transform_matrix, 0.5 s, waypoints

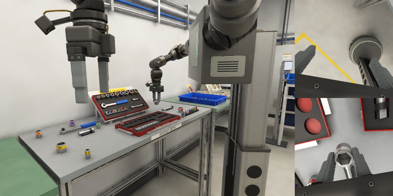R 323 -534 979, 0 -1 -100, 79 -61 1, 34. L 411 469 1202, 0 0 -100, 0 -100 0, 110. Base. Camera 266 826 1255, 9 -98 -18, -100 -9 -2
right matrix: 0.608 0.794 0.002 0.323 0.794 -0.607 -0.007 -0.534 -0.004 0.006 -1.000 0.979; gripper: 0.034
left matrix: 1.000 0.000 0.000 0.411 0.000 -1.000 0.001 0.469 0.000 -0.001 -1.000 1.202; gripper: 0.110
base: 0.000 0.000 0.000

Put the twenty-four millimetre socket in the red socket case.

right matrix: 0.601 0.799 -0.001 0.364 0.799 -0.601 -0.003 -0.375 -0.003 0.001 -1.000 0.968; gripper: 0.023
left matrix: 1.000 0.000 -0.001 0.411 0.000 -1.000 0.000 0.469 -0.001 0.000 -1.000 1.202
